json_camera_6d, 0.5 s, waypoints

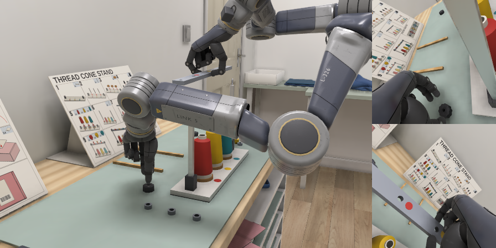R 56 -125 928, 6 92 39, -91 -11 39, 13, tips 17 27 106, 17 66 108, 6 45 63, -10 43 56, -22 41 51. L -90 116 833, 0 97 25, 15 25 -96, 36, tips 15 -22 125, 24 -73 126, 6 -72 125, -10 -40 66, -22 -39 60. Base. Camera 372, 0 -97 -25
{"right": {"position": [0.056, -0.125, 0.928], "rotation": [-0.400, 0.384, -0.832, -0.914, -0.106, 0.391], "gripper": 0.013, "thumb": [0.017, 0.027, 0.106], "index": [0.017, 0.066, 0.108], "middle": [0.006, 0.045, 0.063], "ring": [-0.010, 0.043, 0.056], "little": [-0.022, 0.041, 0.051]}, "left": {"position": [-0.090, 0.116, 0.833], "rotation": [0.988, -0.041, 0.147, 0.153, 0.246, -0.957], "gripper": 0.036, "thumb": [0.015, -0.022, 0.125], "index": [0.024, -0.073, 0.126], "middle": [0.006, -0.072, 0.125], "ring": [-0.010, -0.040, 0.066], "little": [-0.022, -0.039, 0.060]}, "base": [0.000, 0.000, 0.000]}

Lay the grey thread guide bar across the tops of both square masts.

{"right": {"position": [0.076, -0.106, 0.906], "rotation": [-0.395, 0.394, -0.830, -0.916, -0.101, 0.388], "gripper": 0.000, "thumb": [0.018, 0.035, 0.104], "index": [0.018, 0.057, 0.104], "middle": [0.006, 0.045, 0.063], "ring": [-0.010, 0.043, 0.055], "little": [-0.021, 0.041, 0.051]}, "left": {"position": [-0.090, 0.116, 0.834], "rotation": [0.988, -0.041, 0.147, 0.153, 0.245, -0.957], "gripper": 0.036, "thumb": [0.015, -0.022, 0.125], "index": [0.024, -0.073, 0.126], "middle": [0.006, -0.072, 0.125], "ring": [-0.010, -0.040, 0.066], "little": [-0.021, -0.039, 0.060]}, "base": [0.000, 0.000, 0.000]}
